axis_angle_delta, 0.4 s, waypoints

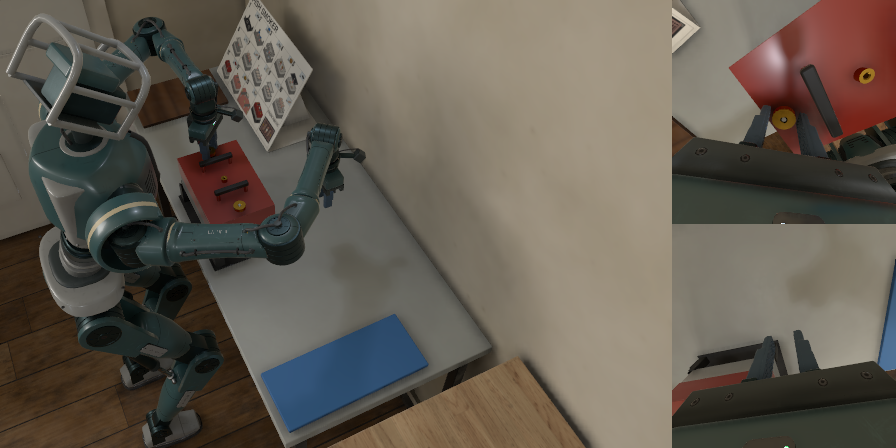R 522 -175 996, 0 0 -100, -1 -100 0, 28. L 329 119 981, 0 1 -100, -70 -72 0, 37. Base. Camera -24 -1195 2319, 31 55 -78, 89 -46 3

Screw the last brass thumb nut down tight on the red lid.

right position: 0.0 -0.1 0.0; rotation: 0.63 -0.77 -0.10 0.1
left position: 0.0 0.1 0.1; rotation: 0.00 0.00 1.00 48.2
base: 0.0 0.0 0.0
